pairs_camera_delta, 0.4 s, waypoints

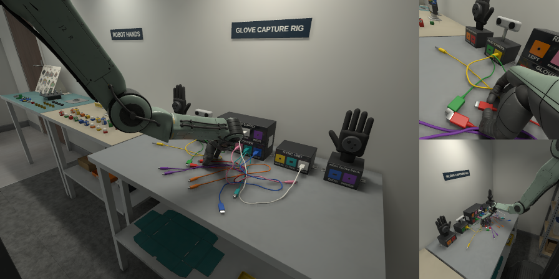R -21 98 941, -39 82 41, 8 -41 91, 4, tips 22 37 129, 25 67 133, 8 54 76, -13 51 68. Base. Camera 467, 1 -92 -40

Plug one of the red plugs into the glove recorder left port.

position x=+16 y=-34 z=-11 rotation rx=+0.0 ry=+6.4 rz=+2.8 grip=-4 thumb thumb_x=+3 thumb_y=+27 thumb_z=-16 index index_x=+6 index_y=-27 index_z=-21 middle middle_x=+0 middle_y=+0 middle_z=+0 | base forward=+0 left=+0 turn_left=+0.0
